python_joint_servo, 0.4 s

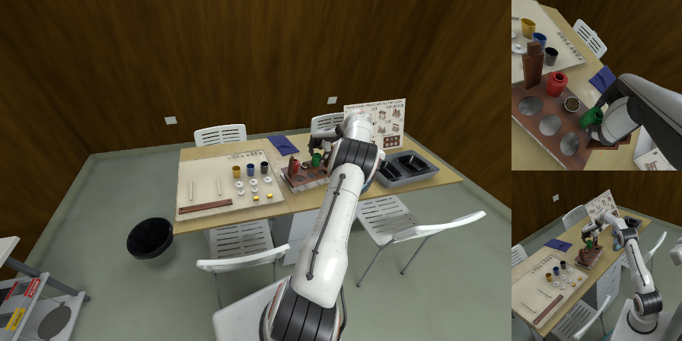R joints 51 56 53 19 68 -97, 638 -507 117, -2 0 -100, 98 19 -2, 24, tips 20 35 176, 21 96 178, 9 64 89, -14 61 79, -31 59 72. Torso joints 473. Base. Head -24 43. Camera 17 120 794, 66 -29 -69, -40 -91 0
arm.servo_j([0.883, 0.978, 0.926, 0.329, 1.195, -1.693])
arm.gripper.move(0.024)
arm.move_thumb(0.020, 0.035, 0.176)
arm.move_index(0.021, 0.096, 0.178)
arm.move_middle(0.009, 0.064, 0.089)
arm.move_ring(-0.014, 0.061, 0.079)
arm.move_little(-0.031, 0.059, 0.072)
torso.move(0.473)
base.move(0.000, 0.000, 0.000)
head.move(-0.417, 0.759)

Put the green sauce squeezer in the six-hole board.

arm.servo_j([0.883, 0.978, 0.925, 0.328, 1.195, -1.692])
arm.gripper.move(0.028)
arm.move_thumb(0.020, 0.032, 0.176)
arm.move_index(0.021, 0.099, 0.178)
head.move(-0.418, 0.759)
